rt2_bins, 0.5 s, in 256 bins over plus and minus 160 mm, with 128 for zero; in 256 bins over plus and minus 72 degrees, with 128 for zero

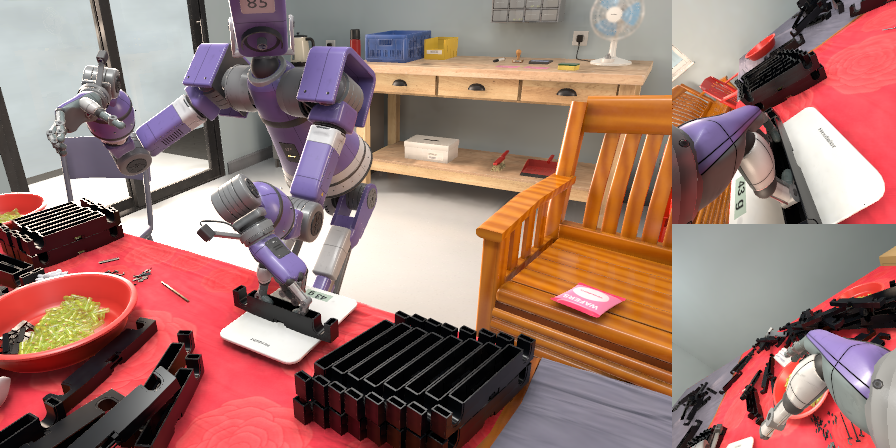R 552 -103 323, 24 89 -38, 95 -29 -9, 96, tips 15 -12 123, 21 106 124, 4 106 125, -13 107 122. L 545 349 38, 2 1 -100, -3 -100 -1, 30, tips 17 -16 107, 17 -78 108, 6 -44 64, -10 -42 57. Camera 1169 872 557, -77 -50 -40, -53 85 -3

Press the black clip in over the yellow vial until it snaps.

0 128 128 128 128 128 128 0 128 128 128 128 128 128 128 128 128 128 128 128 126 127 165 141 126 129 175 128 128 128 128 128 128 128 129 134 128 129 133
